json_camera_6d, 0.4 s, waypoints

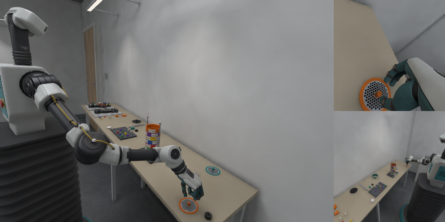R 107 382 727, -7 96 26, 97 13 -20, 28, tips 15 25 124, 23 68 126, 6 68 125, -10 40 66, -21 39 60. Base. Camera 609, 7 -96 -26
{"arm": {"position": [0.107, 0.382, 0.727], "rotation": [0.225, -0.237, 0.945, 0.972, 0.125, -0.200], "gripper": 0.028, "thumb": [0.015, 0.025, 0.124], "index": [0.023, 0.068, 0.126], "middle": [0.006, 0.068, 0.125], "ring": [-0.010, 0.040, 0.066], "little": [-0.021, 0.039, 0.060]}, "base": [0.000, 0.000, 0.000]}

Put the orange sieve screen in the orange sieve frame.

{"arm": {"position": [0.102, 0.421, 0.736], "rotation": [0.225, -0.236, 0.945, 0.972, 0.126, -0.200], "gripper": 0.028, "thumb": [0.015, 0.025, 0.124], "index": [0.023, 0.069, 0.126], "middle": [0.006, 0.069, 0.125], "ring": [-0.010, 0.040, 0.066], "little": [-0.021, 0.039, 0.060]}, "base": [0.000, 0.000, 0.000]}
